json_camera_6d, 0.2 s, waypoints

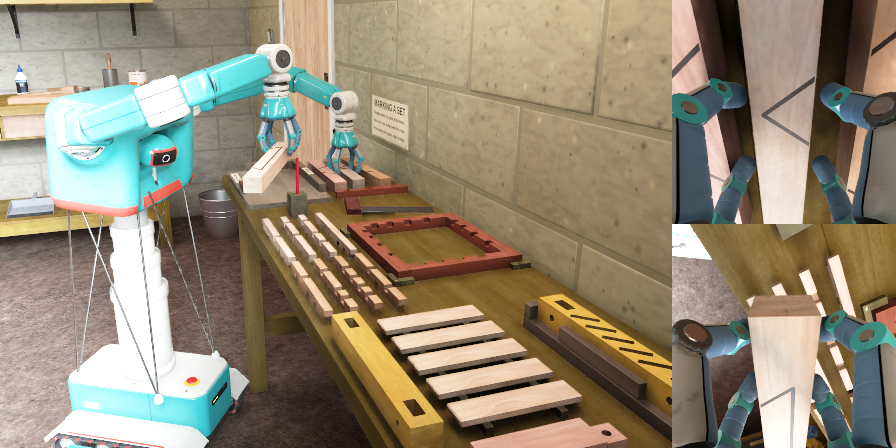R -133 -181 1551, 5 95 29, 60 20 -77, 51, tips 0 -32 122, 32 0 122, 0 33 123, -32 0 123. L 28 -174 2051, 2 95 30, 47 -27 84, 71, tips 0 42 124, 42 0 123, 0 -42 123, -42 0 123. Base. Camera 508, -2 -95 -31
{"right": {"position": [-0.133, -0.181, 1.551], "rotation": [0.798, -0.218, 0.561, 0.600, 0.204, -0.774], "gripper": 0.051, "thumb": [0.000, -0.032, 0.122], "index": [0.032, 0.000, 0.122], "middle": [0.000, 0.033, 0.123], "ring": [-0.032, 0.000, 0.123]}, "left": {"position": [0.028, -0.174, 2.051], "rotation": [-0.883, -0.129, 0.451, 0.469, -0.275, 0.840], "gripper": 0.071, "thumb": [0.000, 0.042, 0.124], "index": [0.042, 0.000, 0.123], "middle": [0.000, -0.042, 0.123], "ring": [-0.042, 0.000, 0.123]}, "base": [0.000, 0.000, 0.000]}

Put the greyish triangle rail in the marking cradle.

{"right": {"position": [-0.133, -0.182, 1.551], "rotation": [0.798, -0.212, 0.564, 0.600, 0.196, -0.776], "gripper": 0.036, "thumb": [0.000, -0.006, 0.111], "index": [-0.007, -0.001, 0.100], "middle": [0.000, -0.008, 0.097], "ring": [0.008, -0.001, 0.097]}, "left": {"position": [0.028, -0.174, 2.052], "rotation": [-0.884, -0.129, 0.450, 0.468, -0.275, 0.840], "gripper": 0.059, "thumb": [0.000, 0.034, 0.124], "index": [0.034, 0.000, 0.123], "middle": [0.000, -0.034, 0.123], "ring": [-0.034, 0.000, 0.123]}, "base": [0.000, 0.000, 0.000]}
